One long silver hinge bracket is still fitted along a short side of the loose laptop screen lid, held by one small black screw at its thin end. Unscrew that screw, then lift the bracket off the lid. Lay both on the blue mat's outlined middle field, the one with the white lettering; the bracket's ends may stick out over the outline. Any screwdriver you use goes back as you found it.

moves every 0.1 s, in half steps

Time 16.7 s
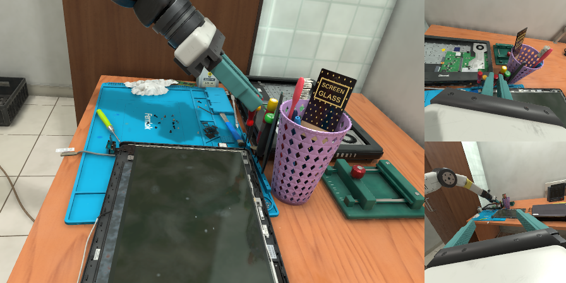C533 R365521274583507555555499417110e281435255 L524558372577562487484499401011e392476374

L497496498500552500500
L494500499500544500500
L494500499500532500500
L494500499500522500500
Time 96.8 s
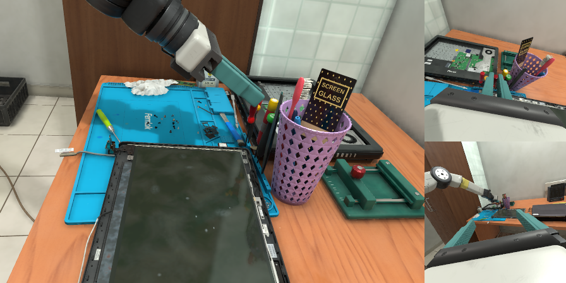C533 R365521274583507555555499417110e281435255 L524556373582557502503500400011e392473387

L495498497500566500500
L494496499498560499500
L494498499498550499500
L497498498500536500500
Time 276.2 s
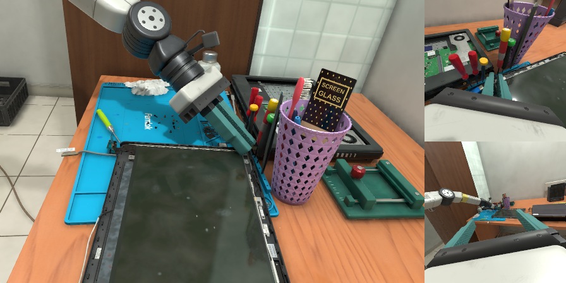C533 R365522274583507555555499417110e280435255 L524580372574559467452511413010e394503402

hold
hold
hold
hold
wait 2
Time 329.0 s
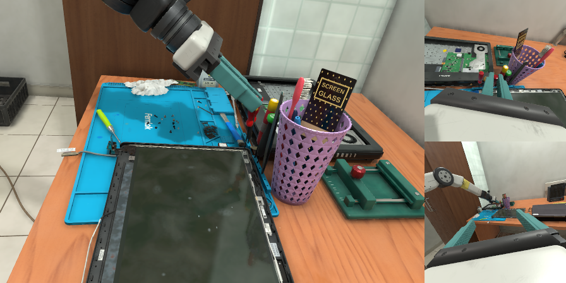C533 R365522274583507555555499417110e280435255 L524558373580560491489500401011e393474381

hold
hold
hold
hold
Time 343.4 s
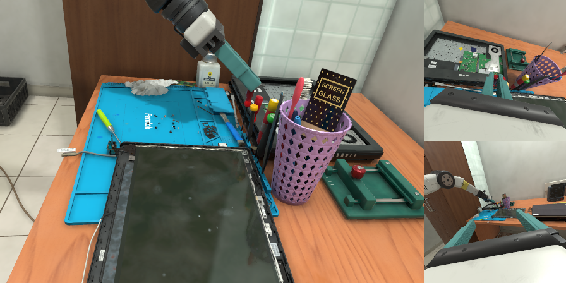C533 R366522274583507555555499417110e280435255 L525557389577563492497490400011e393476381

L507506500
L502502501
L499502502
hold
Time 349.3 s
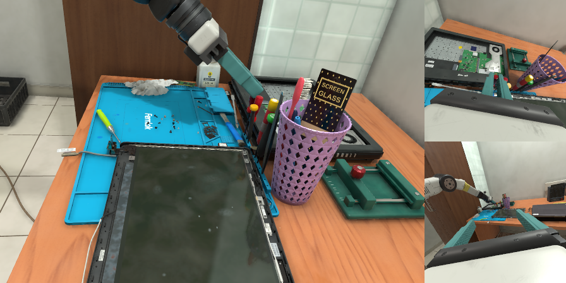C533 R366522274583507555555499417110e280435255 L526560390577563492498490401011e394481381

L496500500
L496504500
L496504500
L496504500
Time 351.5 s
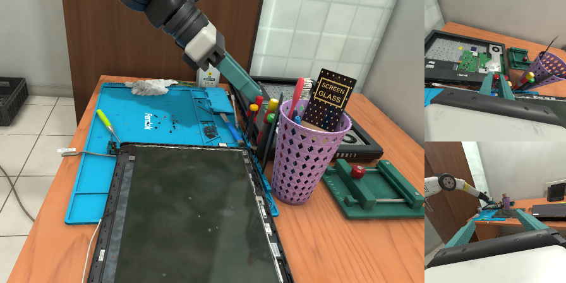C533 R366522274583507555555499417110e280435255 L526561389579562494497494400016e394480381

hold
hold
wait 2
L487496502
L476494502
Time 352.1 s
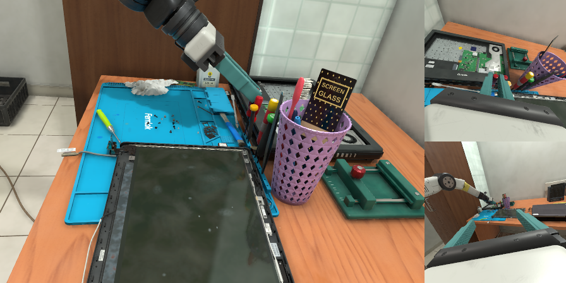C533 R366522274583507555555499417110e280435255 L525561389579562494497494400016e394479382

L465492504e490458524
L458492500e488454521
L458500488503498502500e490464494
L464508474507496504496e493480458
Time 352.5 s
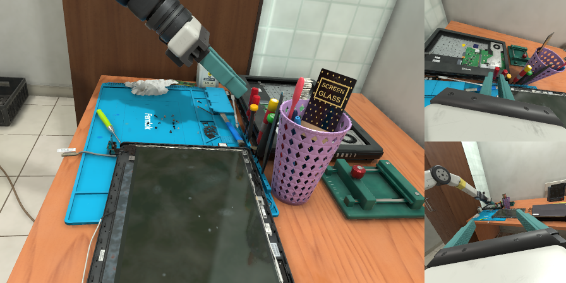C533 R365521275583507555555499417110e280435255 L518560388578562495498495400016e391469385

L477518458512494507500
L489524449516490508494
L495530446516490508500
L501530449516490508500
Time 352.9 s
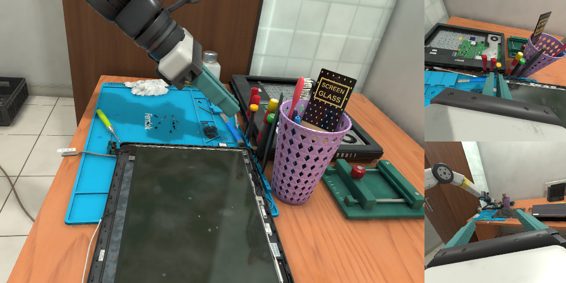C533 R366522274583507555555500417110e280435255 L516566377575566506504505400010e391471375

L511528470511492505500
L520526482506496501500
L529528494
L532526501
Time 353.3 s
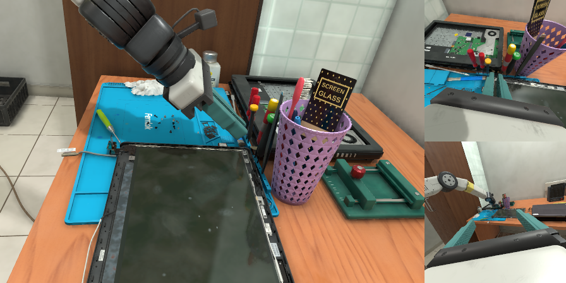C533 R365522274583507555555499417110e280435255 L520573373572568513508511401010e394484376

L523520505500500500500
L512514503
L504510500
L500508500
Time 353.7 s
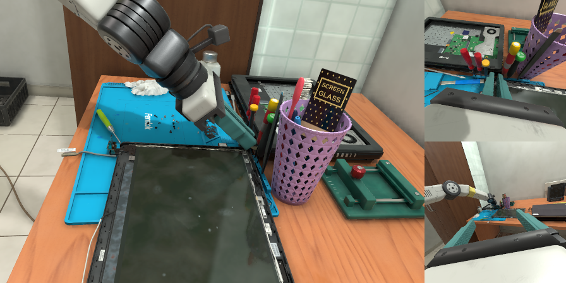C533 R365522274583507555555499417110e280435255 L524577373572568514508511401010e395495378

L498502499
L497500501
hold
L496498500
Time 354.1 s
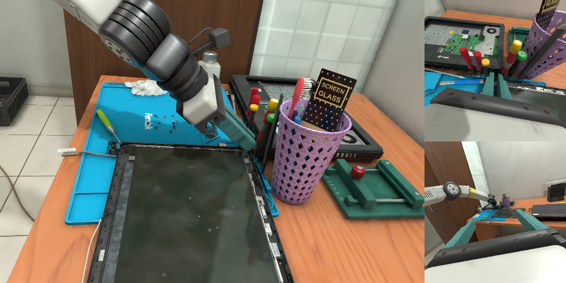C533 R366522274583507555555499417110e280435255 L525578374572568513508511401010e396496378

hold
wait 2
L496498500
L496502500
L496504500
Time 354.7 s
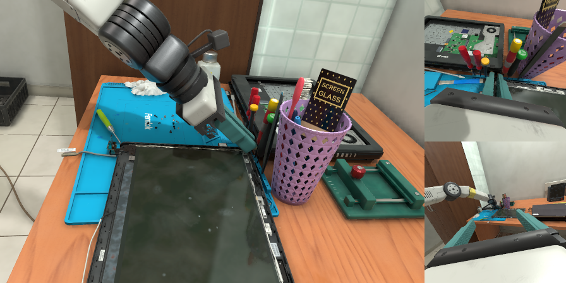C533 R365522274583507555555499417110e280435255 L525579373572568513508511401010e396496378

L496502500
L497500501
L496500500
L496500500
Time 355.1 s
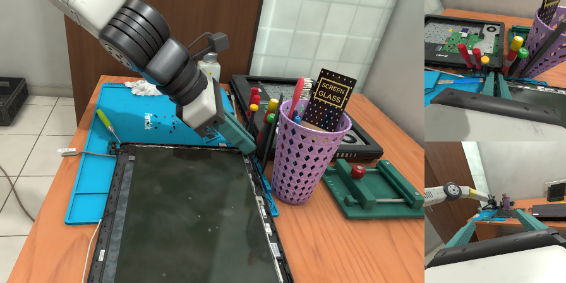C533 R365522274583507555555499417110e280435255 L525580373572568513508511401010e396497378

hold
hold
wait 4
L496500502
hold
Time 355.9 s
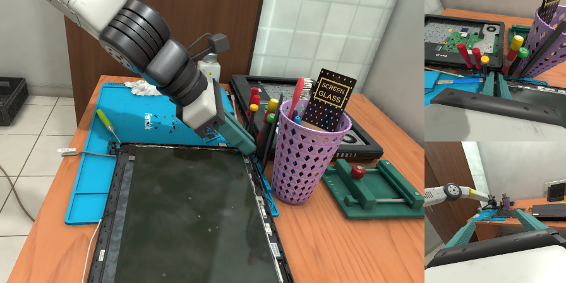C533 R365522274583507555555499417110e280435255 L525580373572568513508511401010e396498378

hold
hold
hold
hold
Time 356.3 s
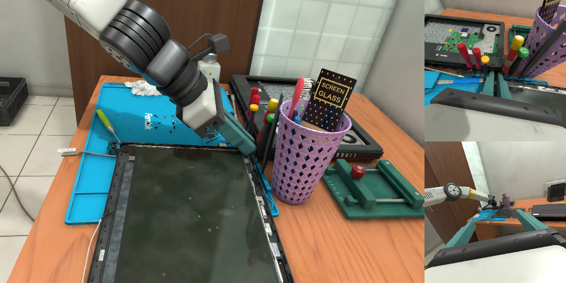C533 R365522274583507555555499417110e280435255 L525580373572568513508511401010e396498378

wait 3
L496498500
hold
L494498499
hold
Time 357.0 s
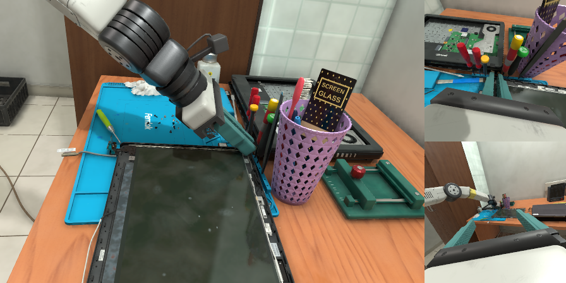C533 R365522274583507555555499417110e280435255 L525580373572568513508511401010e396498378

hold
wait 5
L496498502500500500497
hold
hold
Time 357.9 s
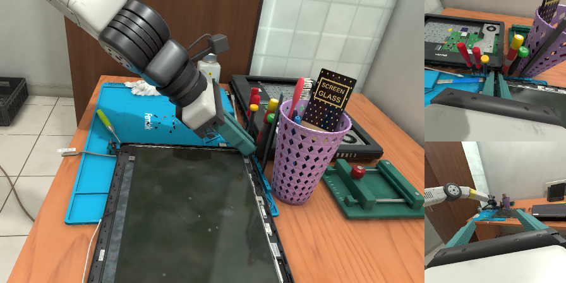C533 R365522274583507555555499417110e280435255 L525580373572568513508511401010e396498378

hold
hold
L496498500500500500497
hold
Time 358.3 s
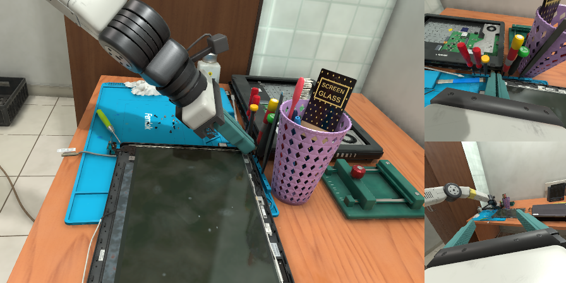C533 R365522274583507555555499417110e280435255 L525580373572568513508511401003e396498378

hold
hold
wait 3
L496496500
hold
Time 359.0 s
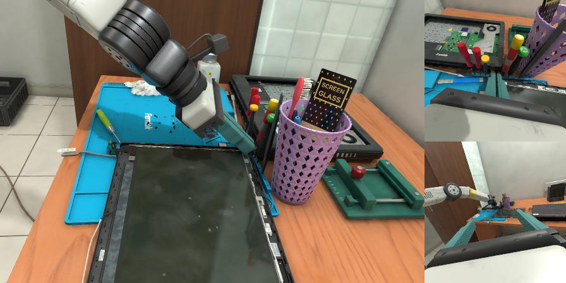C533 R365522274583507555555499417110e280435255 L524580373572568513508511401003e396498378

L497494501
hold
hold
hold
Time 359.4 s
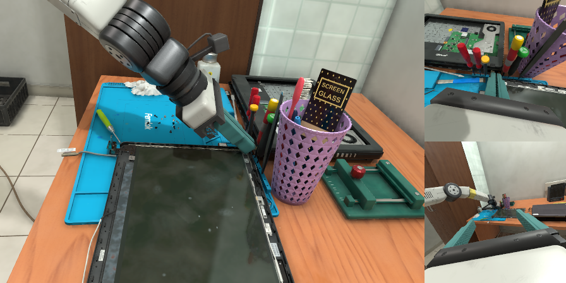C533 R365522274583507555555499417110e280435255 L525580373572568513508511401003e396498378

hold
hold
hold
hold
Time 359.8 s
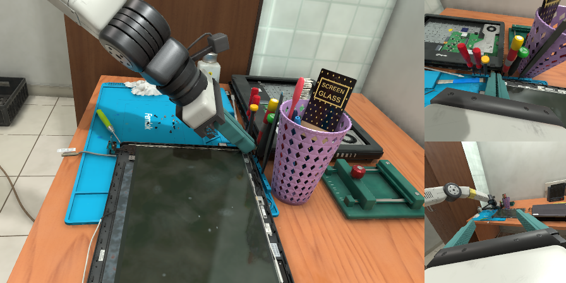C533 R365522274583507555555499417110e280435255 L525580373572568513508511401003e396498378

hold
hold
hold
hold
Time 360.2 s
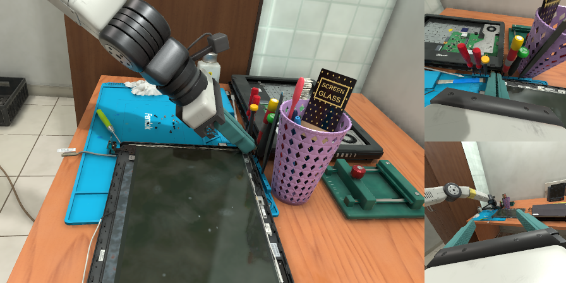C533 R365522274583507555555499417110e280435255 L525580373572568513508511401003e396498378

hold
hold
hold
L496496500
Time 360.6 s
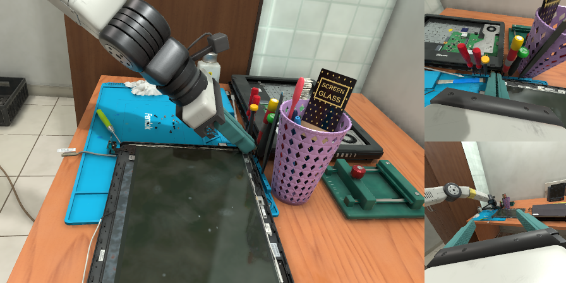C533 R365522274583507555555499417110e280435255 L525580373572568513508511401003e396498378

hold
L496496500
L496494500
hold
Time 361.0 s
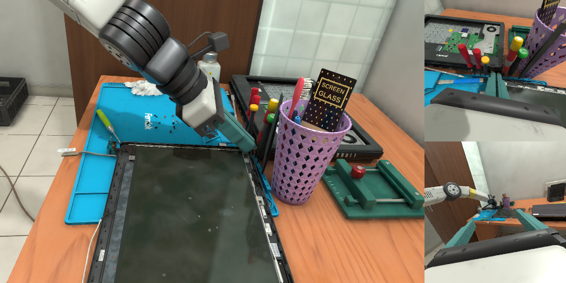C533 R365522274583507555555499417110e280435255 L525579373572568513508511401003e396497378

hold
L496496500
L497494501
hold
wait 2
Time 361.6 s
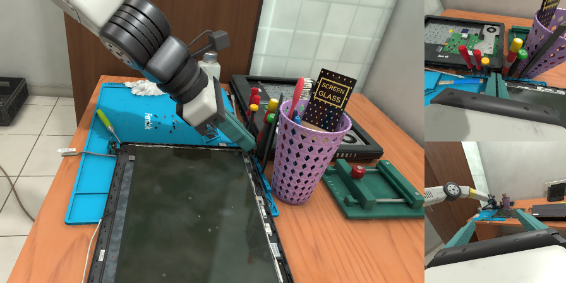C533 R365522274583507555555499417110e280435255 L525579373572568513508511401003e396497378

L494492499
L491488499
L485484498
L476484497
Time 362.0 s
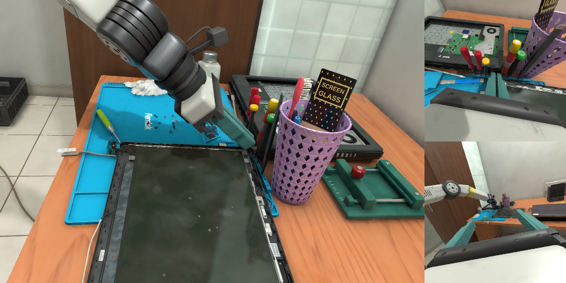C533 R366522274583507555555499417110e280435255 L524577373572568513508511401003e395493378

L462486498e492440471
L446490500e487432459
L431494510498500503500e482430449
L421502518498500508500
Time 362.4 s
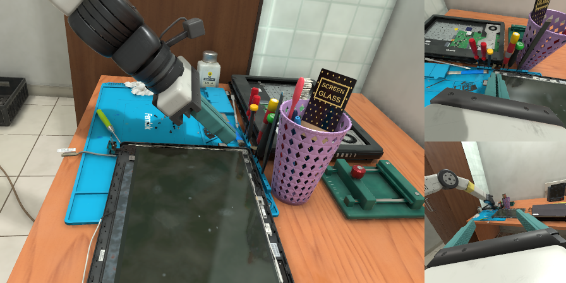C533 R365522274583507555555499417110e280435255 L513576373572568512507510401003e392477369

L418504520498498508500
L419504521496498507500e467480396
L419500521496498507500
L419502526498498508500
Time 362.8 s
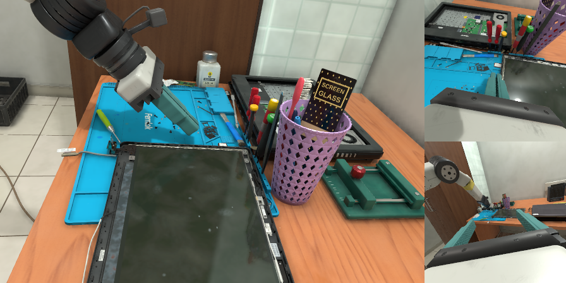C533 R366522274583507555555500417110e280435255 L496576378568572510507508401003e385470349

L418502523498498508500
L419504521496498507500
L431508517497500505500
L449514511
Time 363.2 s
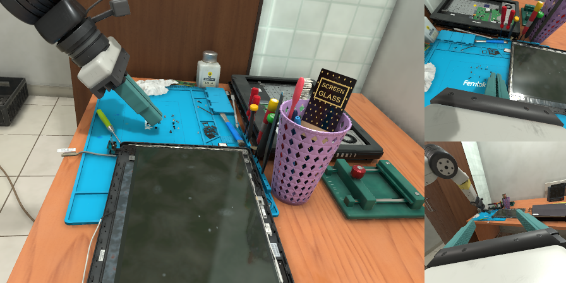C533 R365522274583507555555499417110e280435255 L480576383565576509508505400003e380466341

L469520505499500502500
L483522501
L490516501
L496510500
